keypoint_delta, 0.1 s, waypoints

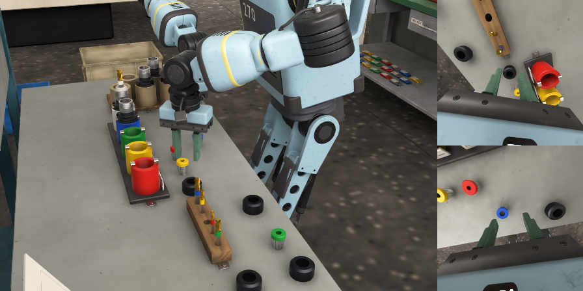R -68 632 1350, -1 100 0, -30 0 95, 54. L -73 586 1036, 0 100 0, -96 0 29, 35. Base. Camera 727, 0 48 88, 100 0 0

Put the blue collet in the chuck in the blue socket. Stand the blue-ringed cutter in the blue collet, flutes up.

R502507491501499498501500498 L509505482500500498501501503 B500500500
